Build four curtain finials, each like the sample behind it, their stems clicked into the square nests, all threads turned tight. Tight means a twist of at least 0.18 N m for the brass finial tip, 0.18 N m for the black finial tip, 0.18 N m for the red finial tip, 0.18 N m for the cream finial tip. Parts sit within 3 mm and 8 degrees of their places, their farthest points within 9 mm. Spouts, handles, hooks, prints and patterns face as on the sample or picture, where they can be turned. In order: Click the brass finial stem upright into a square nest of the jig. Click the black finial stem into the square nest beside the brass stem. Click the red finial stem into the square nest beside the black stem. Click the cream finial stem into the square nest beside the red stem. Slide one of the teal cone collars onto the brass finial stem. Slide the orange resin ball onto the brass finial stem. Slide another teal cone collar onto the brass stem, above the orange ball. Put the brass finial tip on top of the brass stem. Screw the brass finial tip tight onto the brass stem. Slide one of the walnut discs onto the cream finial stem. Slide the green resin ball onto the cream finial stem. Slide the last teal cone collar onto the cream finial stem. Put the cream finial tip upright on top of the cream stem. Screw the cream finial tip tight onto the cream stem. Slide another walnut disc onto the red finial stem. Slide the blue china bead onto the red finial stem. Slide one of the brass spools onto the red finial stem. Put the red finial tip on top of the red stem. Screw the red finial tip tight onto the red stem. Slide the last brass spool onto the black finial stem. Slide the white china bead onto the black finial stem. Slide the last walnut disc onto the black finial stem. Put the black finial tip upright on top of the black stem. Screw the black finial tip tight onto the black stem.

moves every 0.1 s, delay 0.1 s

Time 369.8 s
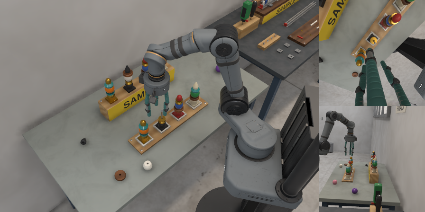C549 R493743451500600500580500560061e548649448

R486509451500489500500
R489521455499489500500
R490530460499489500500
R491537465499490500500
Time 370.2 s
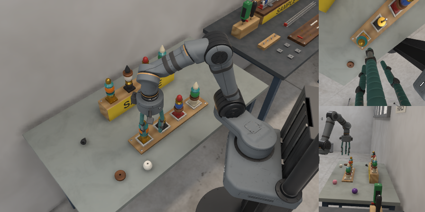C549 R487751432500600501569499572061e539650439

R491540467499490500500
R492540469500490500500e474516483
R492540470500490501500
R493536473499491501500
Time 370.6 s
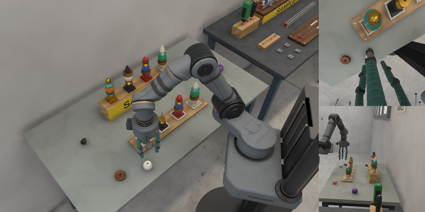C549 R484766419501600501559498581061e529655433

R494531476499493501500
R496518486499496501500
R499506496
hold
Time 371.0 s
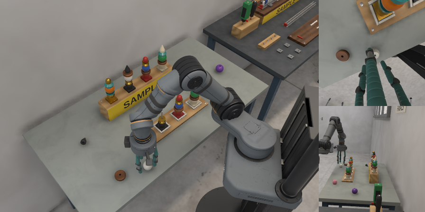C549 R482777411500600501551499586061e521662425

hold
hold
hold
R500510500
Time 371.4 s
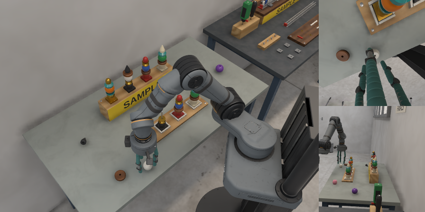C549 R482777411500600500551500586061e521661426

R500520500
R499525499
R499523499
R500513500
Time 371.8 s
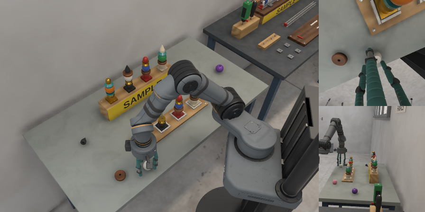C549 R482787411501600500551500586061e516667424

hold
hold
hold
R500501499500500500481
R500502500
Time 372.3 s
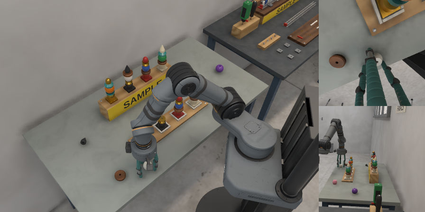C549 R482787411500600500551500586061e515667424

R500501500
hold
hold
hold
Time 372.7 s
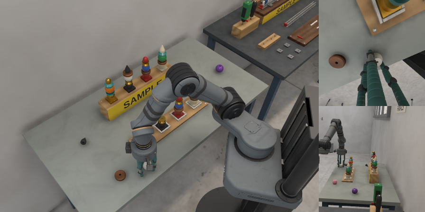C549 R482788411500600500551500586047e515667423

R500499500
R501496500500499500500
R504484503500495500506
R510471506500491500500
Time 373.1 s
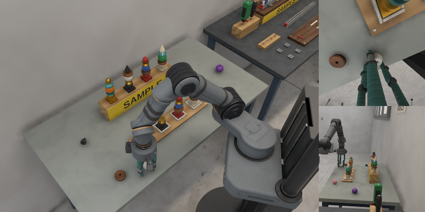C549 R482786411500600500550500587046e517665424

R520463512500488500500
R528462518500486499500
R530462523500484499500
R529463526500484499500
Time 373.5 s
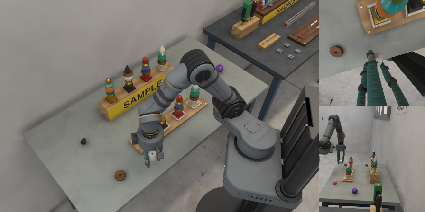C549 R492770417499600500532500595046e534654433

R525467533501484499500
R520471540501483499500
R512478547500483498500
R505485552500483499500
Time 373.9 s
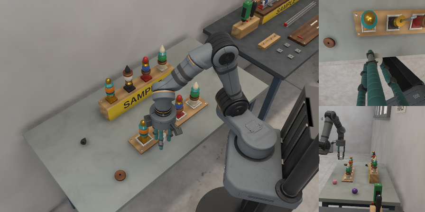C549 R501756432499600500507500600046e550649444

R499489554501484499500
R497491553501485500500
R497493549501487500500
R498494541501489500500
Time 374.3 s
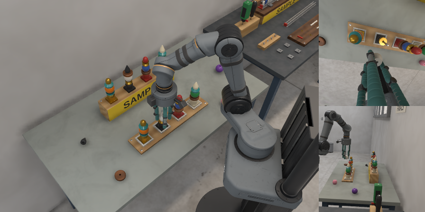C549 R501752455500600499484501599046e552649452

R498497524501493500500
hold
hold
R500499499
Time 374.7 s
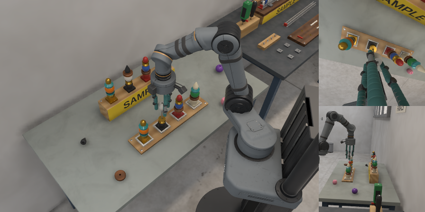C549 R501751464500600500475500597046e551650454

hold
hold
hold
hold
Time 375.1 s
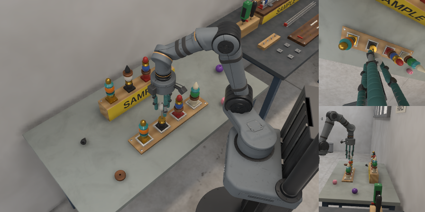C549 R501750464500600500475500597046e552650454

R500502500
R499505500500500501500
R499506500
R500505500
R500505500
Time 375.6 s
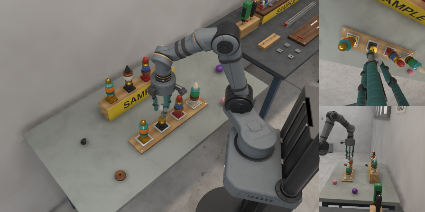C549 R500753464500600500475500597046e551650454

R500506500
R500506500
R501505500
hold
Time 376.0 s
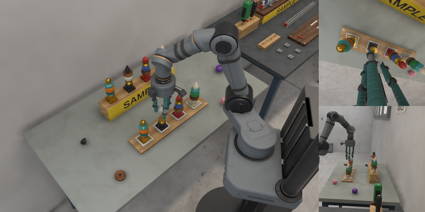C549 R501755464500600500475500597046e550650454

R500500500
hold
hold
R500507500
R500514500
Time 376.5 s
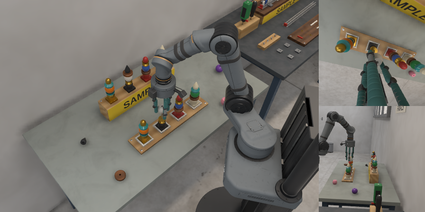C549 R501756464499600500475500597046e549651455

R500517500
R500517500
R500516500
R500515500
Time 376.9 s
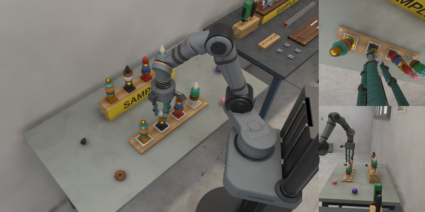C549 R501763464500600500475500597046e545653455

R500513500
R500510500
R500505500
hold
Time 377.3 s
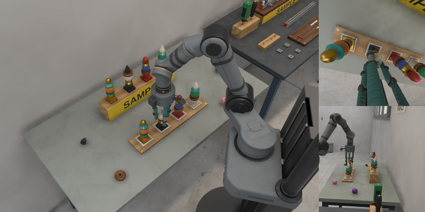C549 R501769464500600500475500597046e542654456

hold
R500500500500500500525
hold
hold
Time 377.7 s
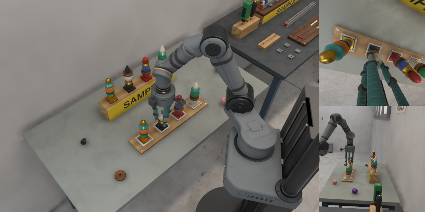C549 R501769464500600500475500597049e542654456

hold
hold
hold
R500497500
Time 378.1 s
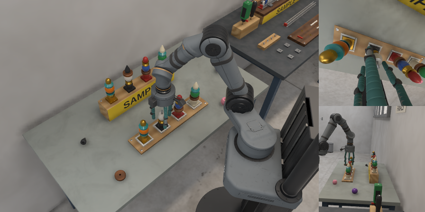C549 R501769464500600500475500597071e542654456

R500484500500496500500
R499469499500491500500
R496459493500488500500
R491455486500485500500
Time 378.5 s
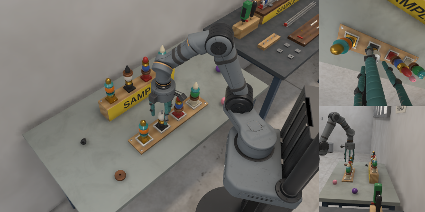C549 R500757463499600500465500594071e549651454

R483463475501484499500
R476473466501485499500
R472481459500485499500
R471486457500486499500
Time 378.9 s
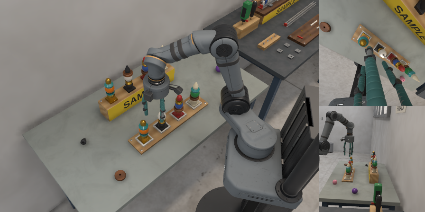C549 R491744449499600500444499583071e546649447

R471493456500486500500
R470501456500485500500
R471509457499484500500e469512482
R472517459499485500500
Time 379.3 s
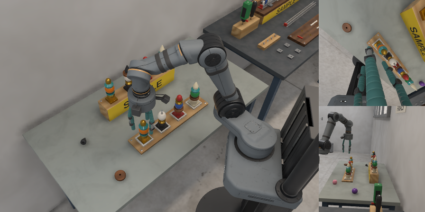C549 R478743430500600501427500568071e533653438

R475524462499486501500
R476529463500486501500
R476531465500486501500
R476533466499486501500
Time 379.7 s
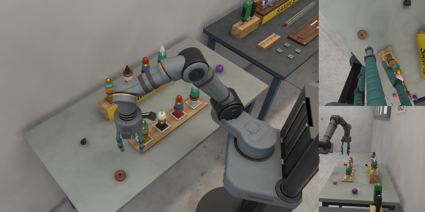C549 R467755414501600501414500551071e519660428

R479536470499486501500
R482540475499486501500
R488540485500488501500
R495535494500490501500
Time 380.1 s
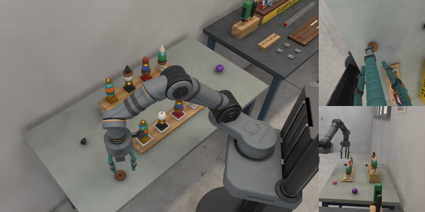C549 R459772403501600501405501532071e508670419

R499520498
R500506501499498501500
R500500501499500501500
hold
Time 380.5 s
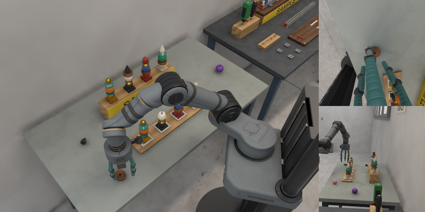C549 R459777402500600500404500527071e506673419

hold
hold
hold
R500510500
R500521500
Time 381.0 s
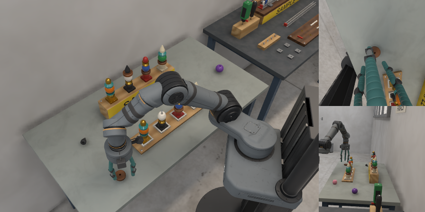C549 R459779402500600500404500527071e506673419

R500525500
R500522500
R500513500
R500504500
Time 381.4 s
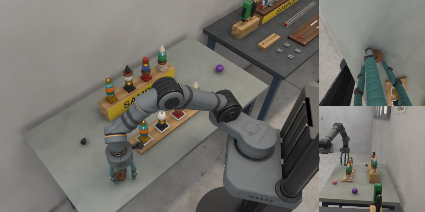C549 R459788402500600500404500527071e503678418

hold
hold
R500501500500500500480
hold
R500501500
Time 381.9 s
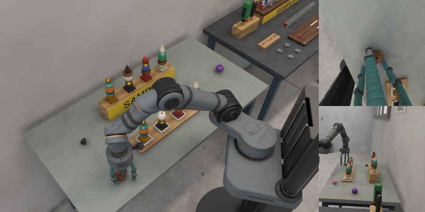C549 R459788402500600500404500527068e503678418

hold
hold
hold
hold
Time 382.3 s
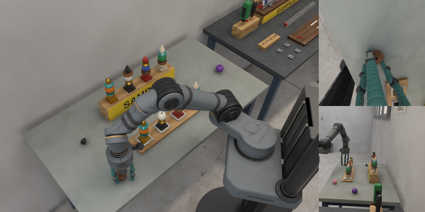C549 R459788402500600500404500527056e503678418

R501497500500500500505
R506486503500501500500
R514475507500502500500
R527473513500503500500
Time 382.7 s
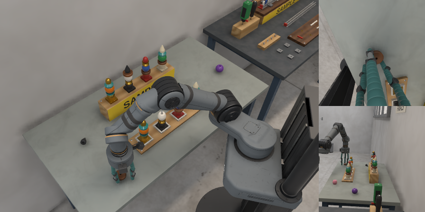C549 R461784403500600500404500528056e507673420

R539475518500504500500e536475519
R543477521500504499500
R544477522500504498500
R541478525500504498500
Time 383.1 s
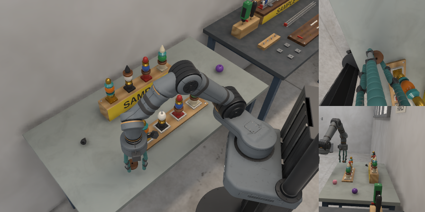C549 R477773411498600500406499534056e524662429

R537478529500504499500
R533477535500505499500
R528477540500505498500
R522478544501504498500
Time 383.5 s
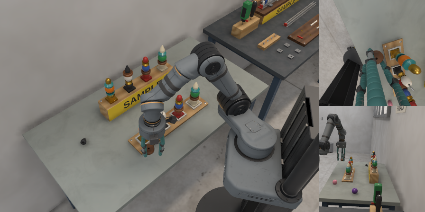C549 R493763425499600500408499540056e540653439

R517479547501504499500
R512481548500504499500
R510481549500504499500
R509481550501504500500
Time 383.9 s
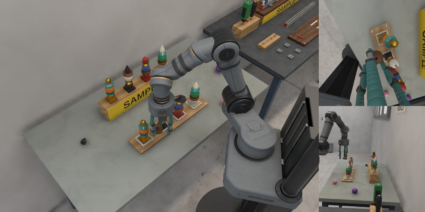C549 R500754445500600499411500545056e551650449

R508483548501504500500
R507494538501504500500
R505507526501503499500
R502508513
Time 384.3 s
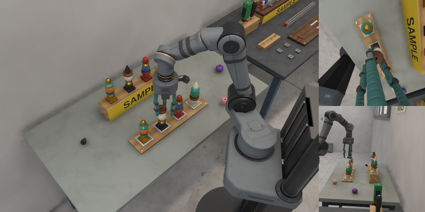C549 R503749463499600500414500550056e555650455

R500503504501501500500
hold
hold
hold
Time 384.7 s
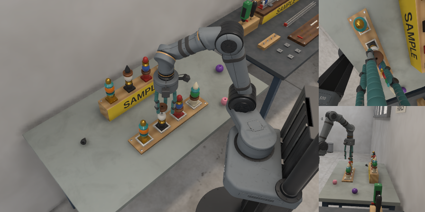C549 R504751465500600501414500551056e555650455

hold
R500502500
R499505500499500500500
R499506500
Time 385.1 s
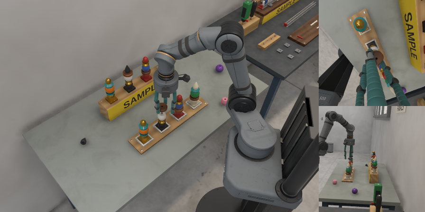C549 R503752465500600500414500551056e554650455

R500506500
R500506500
R500505500
R500505500
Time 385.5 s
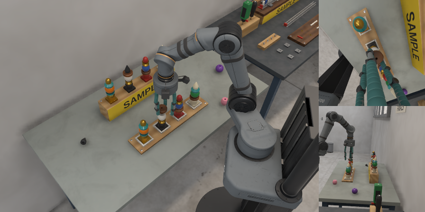C549 R503754465500600500414500551056e553651456

R500505500
R500506500
R500506500
R500506500
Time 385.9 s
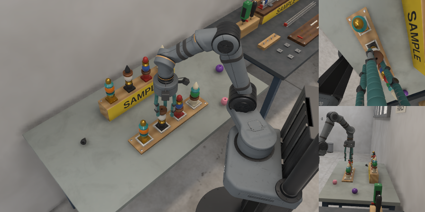C549 R503757466500600500414500551056e551651456

R500506500
R500505500
R500505500
R500505500
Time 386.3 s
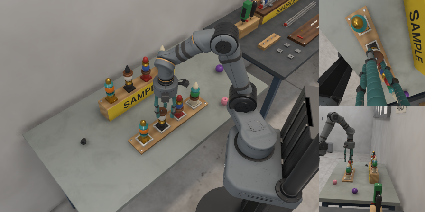C549 R503759466500600500414500551056e550652456

R500503500
R500501500
hold
hold
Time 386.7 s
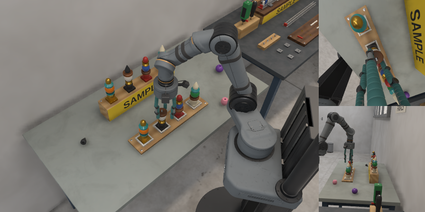C549 R503760466500600500414500551056e550652456

R500501500500500500512
hold
hold
hold
hold
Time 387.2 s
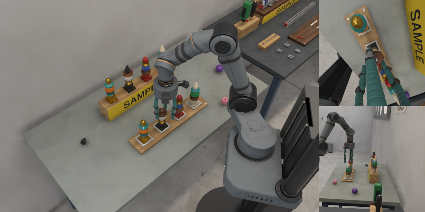C549 R503760466500600500414500551068e550652456

hold
R499494500499502500500
R497481499497506500500
R489474497496510501500
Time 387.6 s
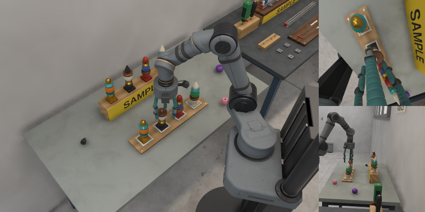C549 R503759465500600499415500552068e550652456

R474476494495513501500
R460483491494514501500
R452488490493515501500
R451491490493515501500
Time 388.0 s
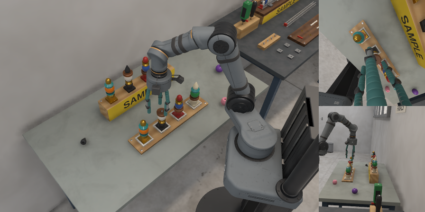C549 R493749463498600492425504567068e547652457

R451492490494515501500e465516503
R450496489494515502500
R449501489494516502500
R450506490494516502500
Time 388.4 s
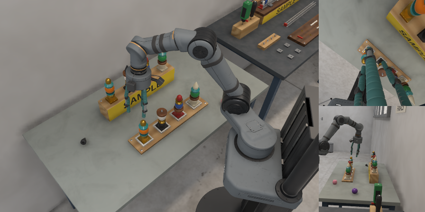C549 R469746458493598482445511583068e527661457

R451512490494515502500
R453517490494515503500
R455522491494516503500
R456526491494516502500
